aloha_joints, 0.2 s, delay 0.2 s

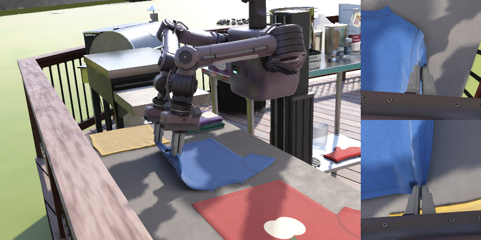R joints 111 -4 -115 77 -66 14 82, 535 63 853, 20 0 -98, 98 0 20, 4. L joints 121 51 -123 89 -73 12 36, 568 333 905, 19 0 -98, 98 0 19, 3. Torso joints 617. Base. Camera 987 1435 1375, -35 -89 -30, -92 39 -7
[2.116, 0.897, -2.152, 1.561, -1.267, 0.216, 0.636, 0.03, 1.929, -0.061, -2.015, 1.351, -1.153, 0.246, 1.430, 0.03, 0.617, 0.000, 0.000, 0.000]

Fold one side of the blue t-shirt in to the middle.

[2.215, 1.067, -2.172, 1.814, -1.265, 0.102, 0.711, 0.00, 1.945, -0.042, -2.006, 1.445, -1.144, 0.153, 1.497, 0.00, 0.618, 0.000, 0.000, 0.000]
